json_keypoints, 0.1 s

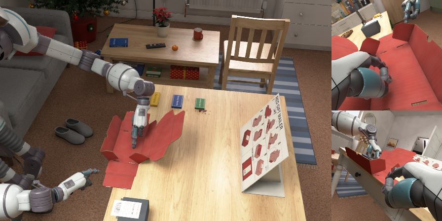R 546 -264 768, 24 49 -84, 67 54 51, 0, tips 44 96 117, 41 136 150, 7 50 80. L 713 83 778, -10 -8 -99, -22 97 -6, 0, tips 44 -95 117, 40 -136 150, 7 -50 80. Base. Camera 1028 -1320 2161, -9 76 -64, 99 13 2
{"right": {"points": [516.8, -322.7, 868.9, 539.2, -269.5, 763.2, 552.6, -258.7, 773.4], "thumb": [44.5, 95.6, 117.4], "index": [40.6, 135.7, 149.9], "middle": [7.5, 50.1, 80.1]}, "left": {"points": [725.0, 92.4, 896.5, 710.6, 92.2, 777.0, 715.1, 72.8, 778.1], "thumb": [44.2, -95.4, 117.5], "index": [40.0, -135.9, 149.7], "middle": [7.5, -50.2, 80.2]}, "base": [0.0, 0.0, 0.000]}

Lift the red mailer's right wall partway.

{"right": {"points": [509.9, -331.8, 823.4, 549.7, -274.4, 725.3, 561.1, -264.0, 738.0], "thumb": [44.6, 96.0, 118.0], "middle": [7.4, 50.2, 80.1]}, "left": {"points": [725.0, 87.0, 880.6, 709.2, 96.2, 761.6, 713.7, 76.7, 761.2], "thumb": [44.7, -96.2, 117.1], "index": [36.2, -117.3, 155.0], "middle": [7.4, -50.4, 79.9]}}
